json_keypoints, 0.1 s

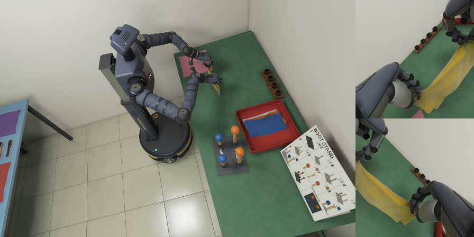R 565 -62 140, 19 3 -98, 93 32 19, 0, tips 17 48 121, 23 61 125, 6 63 124, -10 43 56, -22 42 51. L 544 115 143, 19 2 -98, -98 9 -19, 0, tips 15 -37 124, 24 -48 125, 6 -48 124, -10 -43 56, -22 -42 51. Base. Camera 503 -1140 1489, -14 52 -84, 98 -7 -21
{"right": {"points": [542.1, -65.4, 257.5, 556.1, -65.4, 137.9, 574.7, -58.9, 141.8], "thumb": [16.6, 48.0, 121.4], "index": [23.2, 61.3, 124.5], "middle": [6.3, 63.4, 123.9], "ring": [-10.1, 42.7, 55.9], "little": [-21.9, 41.6, 50.9]}, "left": {"points": [520.5, 112.6, 260.8, 533.8, 116.0, 141.2, 553.3, 114.1, 145.0], "thumb": [15.1, -36.6, 123.6], "index": [23.9, -48.0, 124.7], "middle": [5.7, -47.8, 124.3], "ring": [-10.0, -42.8, 56.0], "little": [-21.7, -41.5, 51.2]}, "base": [0.0, 0.0, 0.000]}

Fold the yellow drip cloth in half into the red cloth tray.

{"right": {"points": [524.4, -67.2, 244.6, 539.6, -68.0, 125.2, 558.1, -61.5, 129.2], "thumb": [16.6, 55.8, 118.1], "index": [22.4, 56.4, 123.4], "middle": [6.2, 58.8, 122.2], "ring": [-10.6, 42.2, 56.5], "little": [-21.5, 41.6, 50.9]}, "left": {"points": [502.4, 109.8, 248.5, 517.5, 113.7, 129.1, 537.0, 111.8, 133.2], "thumb": [16.3, -51.5, 118.5], "index": [21.5, -41.4, 121.7], "middle": [5.6, -41.4, 121.2], "ring": [-10.3, -42.4, 56.2], "little": [-21.0, -40.7, 51.6]}}
